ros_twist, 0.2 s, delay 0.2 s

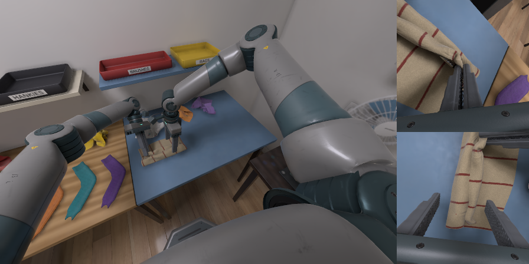R 561 -55 81, -2 16 -99, 99 11 0, 84. L 576 78 45, -70 0 -71, -58 58 58, 3. Base. Head -23 49. Camera 129 -30 650, 60 -25 -76, -38 -92 0

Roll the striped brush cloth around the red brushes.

right_twist: {linear: {x: -0.001, y: 0.002, z: -0.092}, angular: {x: 0.00, y: 0.00, z: 0.00}}
right_gripper: {position: 0.084}
left_twist: {linear: {x: 0.000, y: 0.000, z: 0.000}, angular: {x: 0.00, y: 0.00, z: 0.00}}
left_gripper: {position: 0.005}
cmd_vel: {linear: {x: 0.000, y: 0.000}, angular: {z: 0.00}}
head: {pan: 0.00, tilt: 0.00}
